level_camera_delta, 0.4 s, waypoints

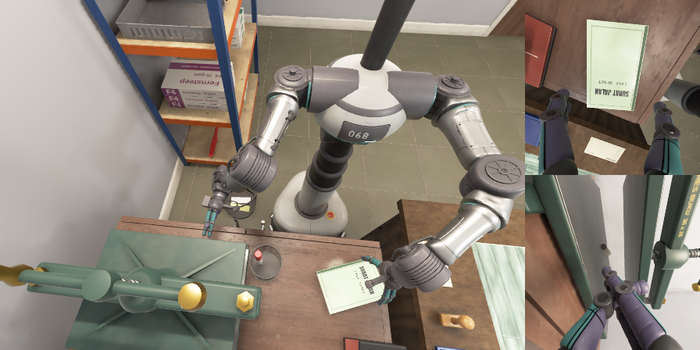R -162 663 168, -25 4 -97, -1 -100 -4, 0, tips 0 26 80, 8 -6 99, -8 -5 100. L 254 626 45, -11 99 -4, -24 1 97, 83, tips 0 50 96, 8 -49 97, -8 -49 97. Camera 700, -1 89 46, 100 1 0

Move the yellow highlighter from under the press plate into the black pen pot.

R498500434494508502500t500498501i500513504m500514504 L500500500
